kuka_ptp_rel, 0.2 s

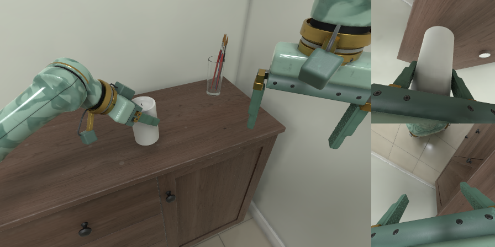R joints 129 17 -93 93 -103 114 -142, 474 -35 260, 0 0 -100, 0 100 0, 110. L joints 40 57 -16 126 85 -90 44, 546 282 145, 65 -29 -71, 41 91 0, 65. Torso joints 231. Camera 193 31 473, 71 28 -65, 37 -93 0

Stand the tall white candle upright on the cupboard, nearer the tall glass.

L: PTP_REL {A1 4.67, A2 -4.01, A3 -4.06, A4 -2.98, A5 -1.71, A6 -2.16, A7 0.79}
L: GRIP(57.3)
